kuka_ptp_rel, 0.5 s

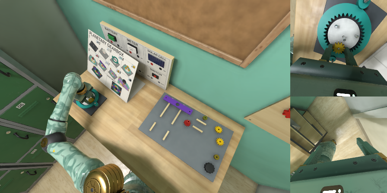R joints 107 66 -72 95 -144 145 153, 505 -403 187, 0 0 -100, 0 -100 0, 110. L joints 128 132 -93 86 120 -131 -51, 102 718 43, 0 -1 -100, 77 63 -1, 39. Torso joints 214. Camera 275 229 776, 18 41 -89, 88 -46 -4

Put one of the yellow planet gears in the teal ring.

R: PTP_REL {A1 -0.06, A2 0.00, A3 0.02, A4 0.01, A5 0.01, A6 -0.03, A7 0.03}
L: PTP_REL {A1 0.86, A2 -0.03, A3 0.03, A4 -0.11, A5 -0.03, A6 -0.99, A7 0.42}
L: GRIP(53.7)
